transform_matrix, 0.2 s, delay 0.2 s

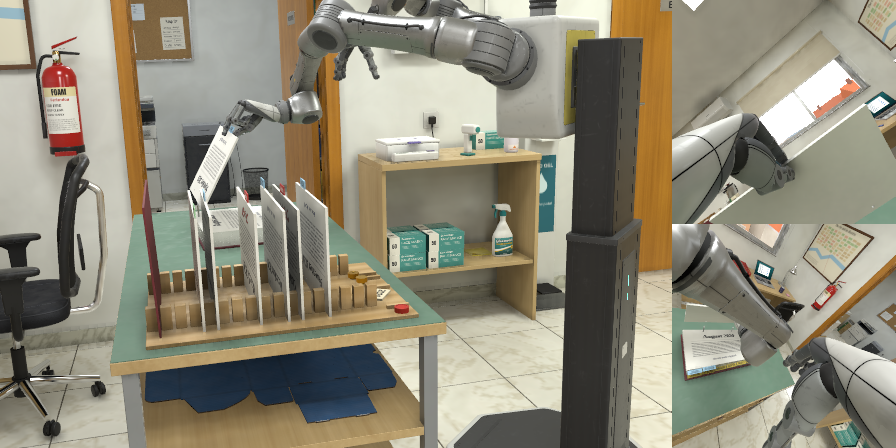R 557 75 1283, 0 0 -100, 100 0 0, 104, tips 9 -10 133, 25 112 135, 7 113 135, -11 113 131. L 828 313 1137, 45 58 -68, -41 -54 -74, 0, tips 18 -45 133, 18 -59 135, 7 -49 68, -12 -46 60. Base. Camera -583 1764 1333, 57 -79 -23, -81 -58 -3
right matrix: 0.000 1.000 -0.002 0.557 1.000 0.000 -0.002 0.075 -0.002 -0.002 -1.000 1.283; gripper: 0.104; thumb: 0.009 -0.010 0.133; index: 0.025 0.112 0.135; middle: 0.007 0.113 0.135; ring: -0.011 0.113 0.131
left matrix: 0.794 -0.413 0.447 0.828 -0.609 -0.537 0.584 0.313 -0.001 -0.736 -0.677 1.137; gripper: 0.000; thumb: 0.018 -0.045 0.133; index: 0.018 -0.059 0.135; middle: 0.007 -0.049 0.068; ring: -0.012 -0.046 0.060
base: 0.000 0.000 0.000

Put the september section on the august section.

right matrix: 0.000 1.000 -0.002 0.557 1.000 0.000 -0.001 0.076 -0.001 -0.002 -1.000 1.283
left matrix: 0.792 -0.409 0.453 0.828 -0.610 -0.530 0.589 0.314 -0.001 -0.743 -0.669 1.128; thumb: 0.022 -0.076 0.118; index: 0.024 -0.025 0.116; middle: 0.007 -0.049 0.067; ring: -0.012 -0.046 0.061
